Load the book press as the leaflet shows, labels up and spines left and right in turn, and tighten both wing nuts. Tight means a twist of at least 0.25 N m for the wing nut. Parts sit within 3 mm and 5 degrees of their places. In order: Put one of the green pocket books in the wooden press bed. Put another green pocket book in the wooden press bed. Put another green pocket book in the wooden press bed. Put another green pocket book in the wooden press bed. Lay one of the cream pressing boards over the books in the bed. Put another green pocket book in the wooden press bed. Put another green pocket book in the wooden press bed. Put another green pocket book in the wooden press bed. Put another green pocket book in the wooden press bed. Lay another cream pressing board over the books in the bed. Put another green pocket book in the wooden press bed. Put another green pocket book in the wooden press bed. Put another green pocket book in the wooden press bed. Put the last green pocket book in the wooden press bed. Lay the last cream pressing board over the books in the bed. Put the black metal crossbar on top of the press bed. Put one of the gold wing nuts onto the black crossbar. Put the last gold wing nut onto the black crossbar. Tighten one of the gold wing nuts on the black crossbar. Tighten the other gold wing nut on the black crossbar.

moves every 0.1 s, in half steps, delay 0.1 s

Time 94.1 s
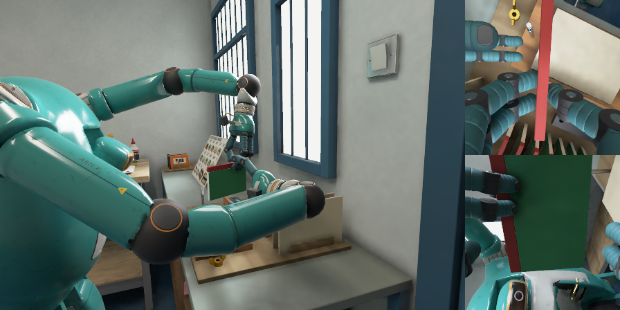C509 R507544423437506577504600495109t500436646i512563647m488563647e480539338 L505539442479597484437499577002t500510645i512490646m488490646e455471489

R521468462446500456500t500502499 L494496498502522501500
R518470466440500448500t500504500i500497500m500497500 L488496497504542499500
R515470467438500447500t500499499i500499499m500499499 L483498493505564497500
R513470468438500447500t500502499i500497499m500497499 L480500490507578498500
R513470468438500447500t500502499i500497499m500497499 L479500492507584498500
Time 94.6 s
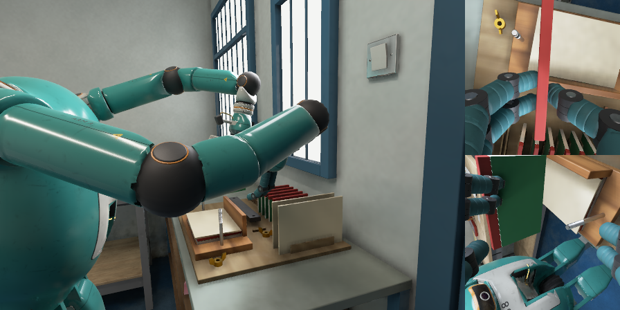C509 R512538412454569556544572447098t500442646i512557647m488557647e487514329 L502538441476597496471497596002t500510645i512490646m488490646e456471485

R512470470438500447500t500504500i500495500m500496500e516406509 L477500492507586496500
R512472470436498447500t500503500i500494500m500495500e515410521 L475500491509586496500
R513478468445482452500t500510500i500494500m500489500e509410521 L475500491509586498500
R517486461460456464500t500510500i500494500m500495500e500416508 L475502493507586498500
R519492453473432478500t500509500i500488500m500489500e493438496 L475500493507588496500
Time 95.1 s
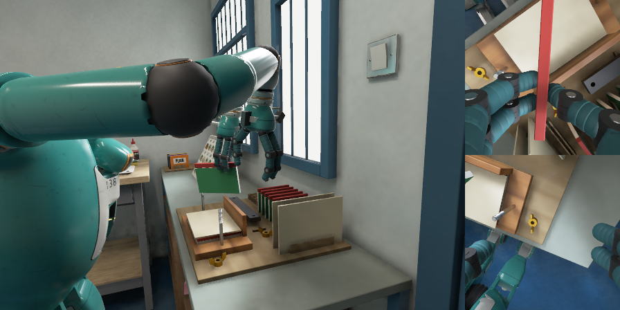C509 R517532401497600502575504434080t500452645i512549646m488547646e490490332 L496538439488597522557488581002t500510645i512490646m488490646e456467482

R519502453483418493500t500506500i500494500m500495500e493474488 L475500493507586496500
R519506455487412501500t500505500i500489500m500488500 L477502494505586495500
R519510455489410503500t500506500i500495500m500495500 L477506494504586495500
R518506457491410504500t500508500i500488500m500488500 L476504496502586494500e483482531
R519506455491410504500t500511500i500495500m500495500 L474506497500586494500
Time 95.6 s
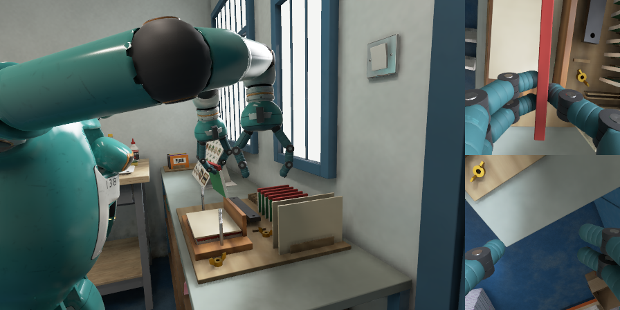C509 R523533388503599490599497510059t500461645i512537646m488537647e488487327 L490539438514595526598482512002t500510645i512490646m488490646e452463488

R515504463489408501500t500512500i500489500m500489500 L476510497498586493500
R508504477492410498500t500506500i500495500m500495500 L478512498498584493500
R505502491495410496500t500505500i500494500m500495500 L477512500496586493500
R501500496493410494500t500505500i500495500m500495500 L477512500496586493500e472512565
R498500499494410492500i500495500m500495500 L477514500496586493500e470514562
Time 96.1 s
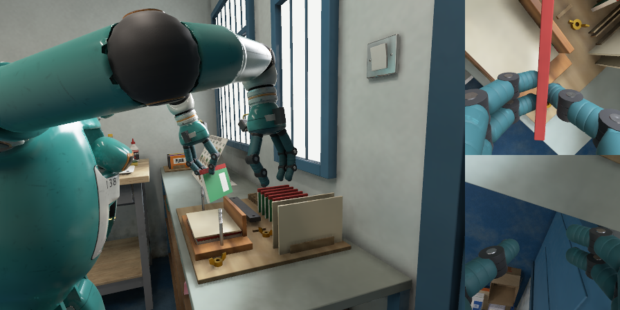C509 R525534382514599491564498577040t500471645i512528647m488528647e485488320 L484542437533594505579476444002t500510645i512490646m488490646e446464504

R498500499496410493500t500505500i500495500m500495500e482494466 L477520500496586493500e470524562
R499500498496412493500t500505500i500495500m500495500 L482538499498572493500
R501498498496416493500i500495500m500495500 L488564499499544496500
R501502498497430495500t500505500i500495500m500495500 L492574498498522499500
R501500498499450498500t500504500i500495500m500495500 L496558499
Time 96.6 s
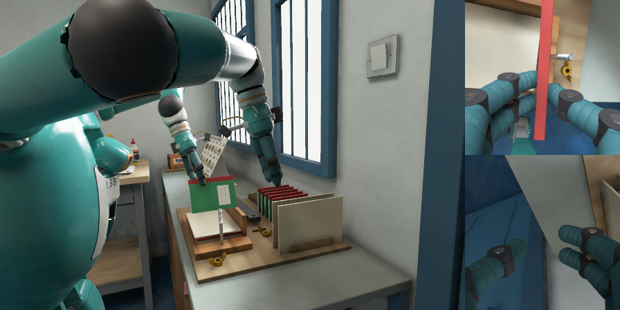C509 R525534382525597505482500598024t500479645i512520646m488520647e481488311 L479556436533593482530471409002t500510645i512490646m488490646e444475514

R500500500499468498500t500504499i500497499m500496499 L500534500500502500500
R500500500t500514495i500489496m500489496 L499514502
Rt500504499i500497499m500496499
Rt500510496i500492497m500492497
Rt500494503i500504502m500504502
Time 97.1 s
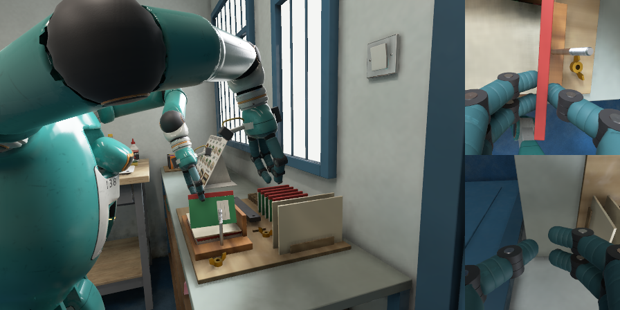C509 R525534382525596508468501595006t500489643i512512644m488512645e480488309 L479560436533593481529471409002t500510645i512490646m488490646e444478514

hold
hold
hold
L508512500503500497500
L515522498507498498500
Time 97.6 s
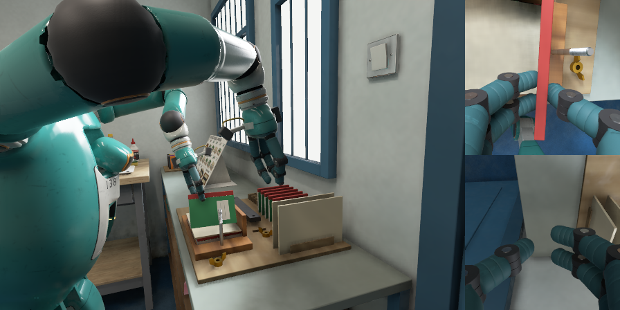C509 R525534382525596508469501595015t500484645i512516646m488515646e480488310 L480561436534592482529472409002t500510645i512490646m488490646e445479514

L513526497507496498500e519508476
L511522499505496497500t500479489i500519491m500517492e513506483
L506512502t500493497i500507498m500506498
L502504501502500501500t500501500i500499500m500499500
Lt500502500i500498500m500498500
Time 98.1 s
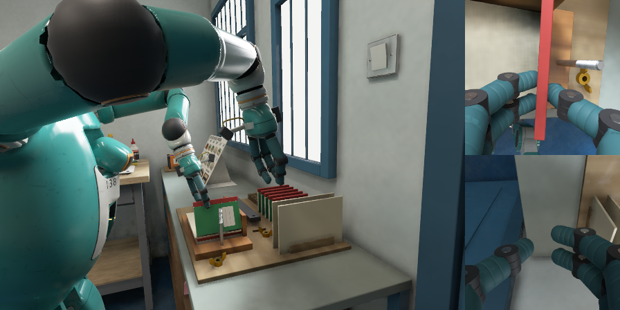C509 R525534382525596508469501595015t500483645i512516646m488515646e480488310 L482566436535593487531475408004t500511645i512490647m488490647e448481510

L498500499t500503500i500497500m500497500
Lt500504500i500496500m500496500
Lt500512500i500489499m500489500
Lt500510500
hold
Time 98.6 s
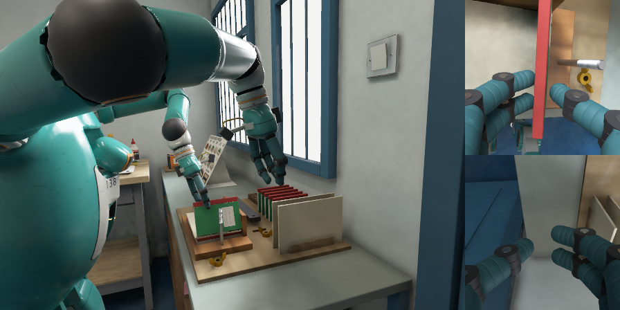C509 R525534382525596508469501595015t500483645i512516646m488515646e480488310 L482566436535593487531476408020t500519645i512482647m488482647e448481510

Li500497500
Lt500504500i500496500m500496500
L506502502496504505500t500512500i500488500m500488500
L513506506493506510500t500512500i500488500m500488500
L513512514492508512500
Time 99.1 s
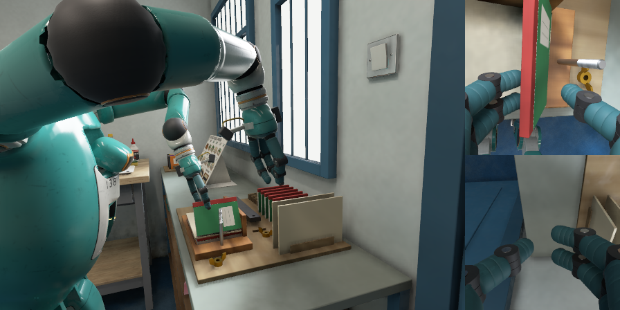C509 R525534382525596508469501595015t500483645i512516646m488515646e480488310 L483566436532594485530475408042t500530645i512471647m488471647e447481511

L509518521492508512500
L505524528492508512500
L502530532492508512500
L497536532492508514500
L494540529492508512500
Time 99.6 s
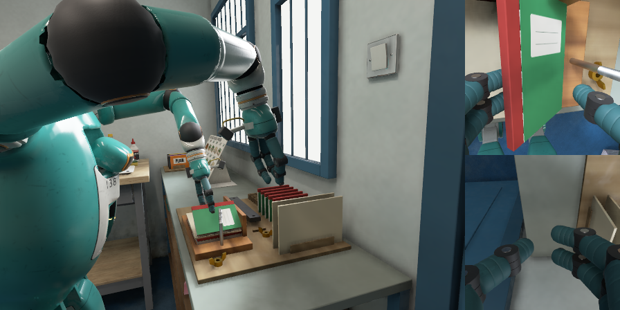C509 R525534382525596508469501595015t500483645i512516646m488515646e480488310 L484573443518595476526472408054t500536645i512465646m488465647e443486518

L493536525496504507500
L492528523
L491514526
L490506530
L492504521
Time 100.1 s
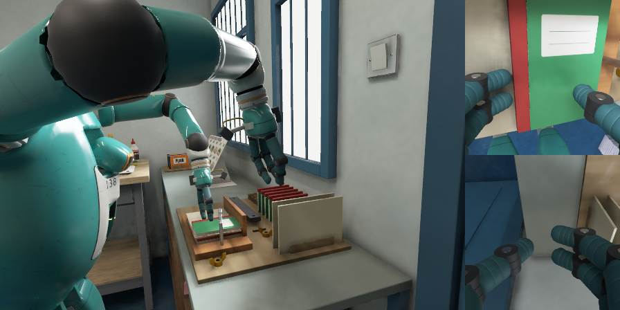C509 R525534382525596508469501595015t500483645i512516646m488515646e480488310 L482580450513595473525470408054t500536645i512464646m488465647e439490523

L498502508
hold
Lm500499500
hold
hold
L508498488
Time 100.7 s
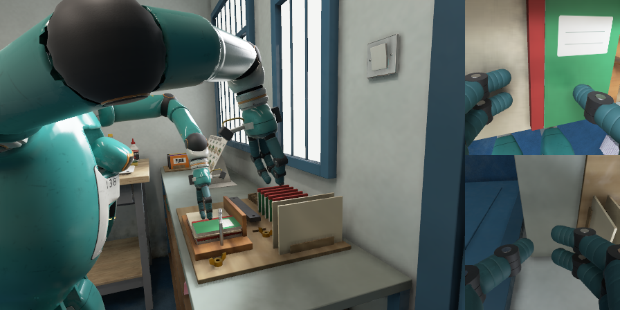C509 R525534382525596508469501595015t500483645i512516646m488515646e480488310 L481580452513595473525470408054t500536645i512464646m488465647e439490523

L514498479e520496481
L508500477e518496480
L498500483
L497498489
L498500493
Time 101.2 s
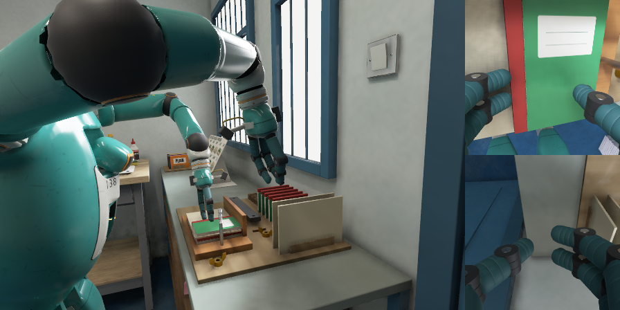C509 R525534382525596508469501595015t500483645i512516646m488515646e480488310 L482580447513595473525471408055t500536645i512464646m488465647e442489520

hold
R500500500 L500498500500502500500
L500492506
L501482511
L499464510
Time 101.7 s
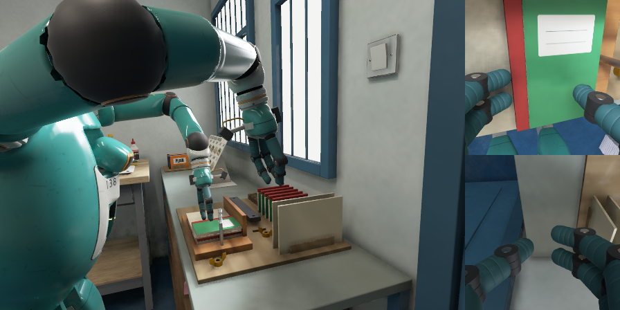C509 R525534382525596508469501595015t500483645i512516646m488515646e480488310 L482578448513595473525471408055t500536645i512464646m488465647e441488520

L498444506
L499418504
L502400507t500498500i500503500m500503500
L522404525504498499500t500493499i500505499m500505499e475446508
L545420548509498498500t500497500i500503500m500503500e481456503
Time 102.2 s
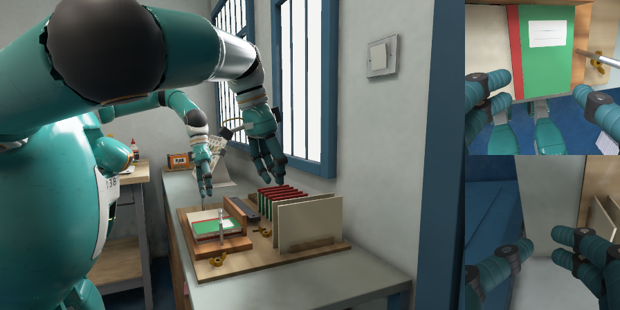C509 R525534382525596508469501595015t500483645i512516646m488515646e480488310 L484556451514596474525472407051t500534645i512466646m488466646e435476523

L566448568511498497500t500496500i500505500m500505500e489476501
L581478581514496495500t500496501m500504501
L590494587516496494500i500504500m500505500
L590504587517496492500t500496500i500508500m500505500
L588518587517496492500t500495500i500504500m500505500
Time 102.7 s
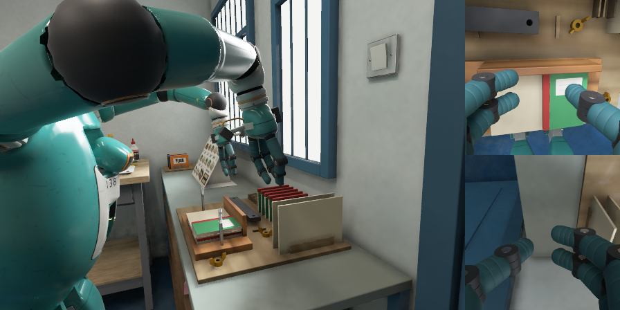C509 R525534382525596508469501595015t500483645i512516646m488515646e480488310 L506549473519597487527482405038t500528646i512473646m488473647e436475522

L586532586517496492500t500495500i500507500m500505500
L585542584516496494500t500495500m500505500
L581550581516496494500t500495500m500505500
L572552570514496494500t500495500i500504500m500505500
L559550558512496493500t500495500i500504500m500505500
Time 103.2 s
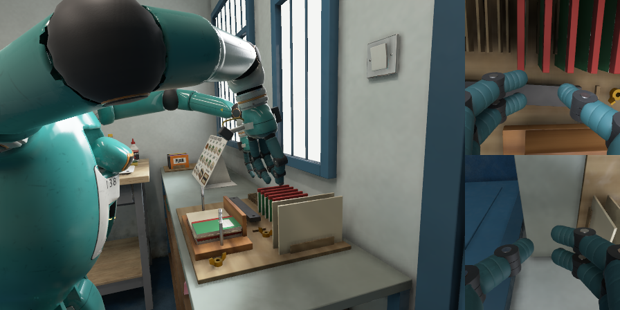C509 R525534382525596508469501595015t500483645i512516646m488515646e480488310 L529560495524597501529494405024t500521645i512480646m488480647e445486515

L536546535i500504500m500504500
L515540514t500495498i500503499m500504499
L503524503t500488495i500509497m500509497
Lt500497499i500501499m500502499
Lt500494498i500504499m500505498
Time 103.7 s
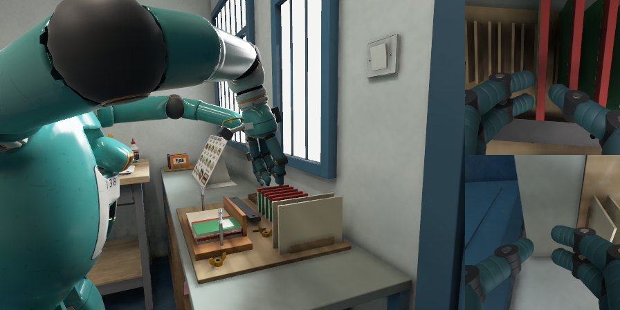C509 R525534382525596508469501595015t500483645i512516646m488515646e480488310 L534568500526597504530496405006t500511642i512487644m488488645e448492512

Lt500507503i500497502m500496502
hold
hold
L500514500
L498526501502500501500e504506495
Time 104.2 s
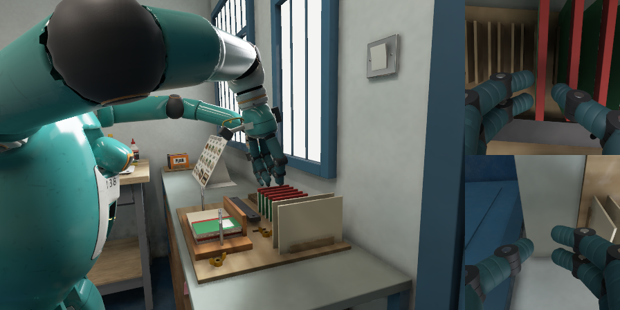C509 R525534382525596508469501595015t500483645i512516646m488515646e480488310 L534569500526596504530496405015t500517645i512485646m488484647e448493512

L498530501
L501524498t500496500i500504500m500504500
L498516499m500505500
Lt500495500i500504500m500505500
Lt500495500i500505500m500505500
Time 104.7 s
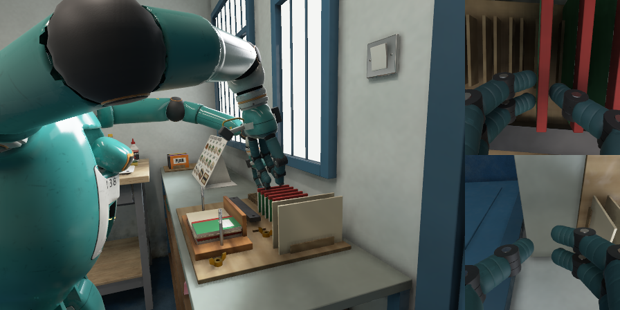C509 R525534382525596508469501595015t500483645i512516646m488515646e480488310 L533574500526597505530497405009t500514645i512488646m488488647e449495511

Lm500505500
Lt500501500i500502500m500501500
Lt500489495i500507497m500509496
Lt500478488i500515492m500517491
Lt500470482i500522489m500523488
Lt500472483i500521489
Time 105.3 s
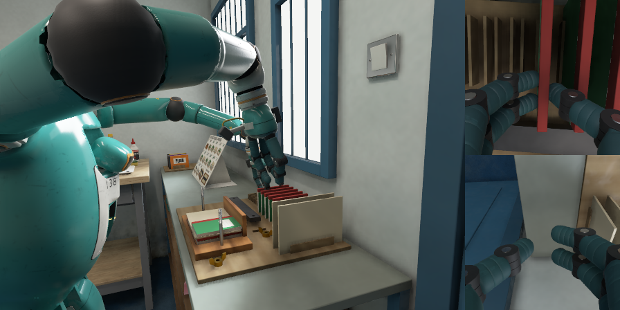C509 R525534382525596508469501595015t500483645i512516646m488515646e480488310 L533574500526597505530497405003t500511645i512491646m488491646e449495511

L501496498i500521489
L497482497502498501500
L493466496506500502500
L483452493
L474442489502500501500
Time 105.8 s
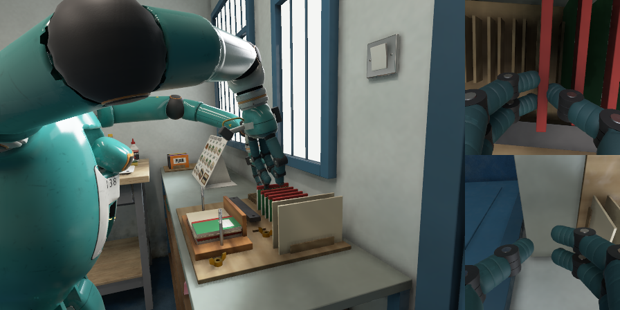C509 R525534382525596508469501595015t500483645i512516646m488515646e480488310 L531567499525596508530500405003t500510645i512491646m488491646e448490512

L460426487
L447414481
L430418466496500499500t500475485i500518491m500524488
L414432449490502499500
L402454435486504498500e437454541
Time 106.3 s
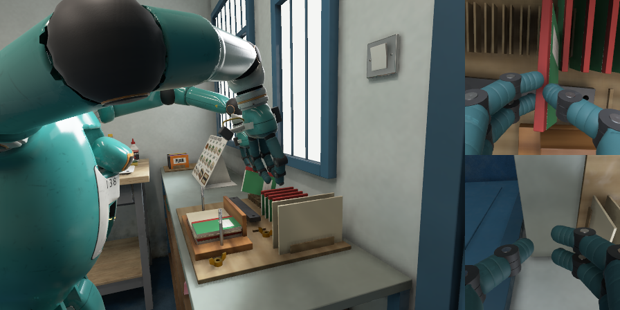C509 R525534382525596508469501595015t500483645i512516646m488515646e480488310 L517549493526596507531498405000t500509644i512493645m488491646e436474522

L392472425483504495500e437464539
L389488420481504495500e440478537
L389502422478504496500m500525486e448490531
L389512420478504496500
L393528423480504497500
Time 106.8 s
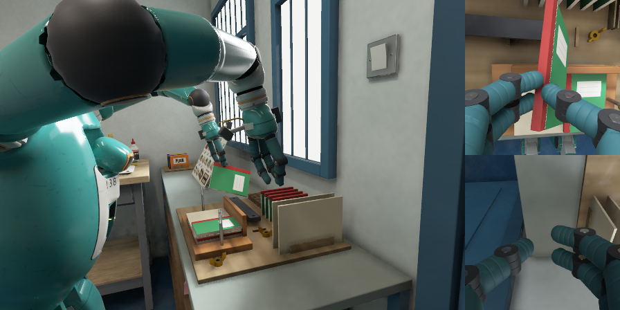C509 R525534382525596508469500595015t500483645i512516646m488515646e480488310 L488544473531595490527482405000t500508643i512492646m488490647e421468531

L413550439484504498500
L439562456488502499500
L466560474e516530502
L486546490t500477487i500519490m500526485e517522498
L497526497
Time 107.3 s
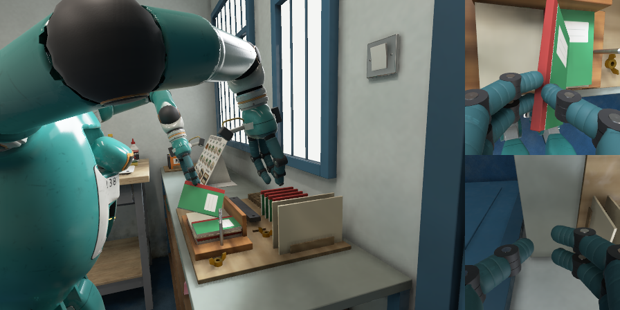C509 R525534382525596508469501595015t500483645i512516646m488515646e480488310 L470558460532592480525472407000t500508643i512492646m488490647e422475533

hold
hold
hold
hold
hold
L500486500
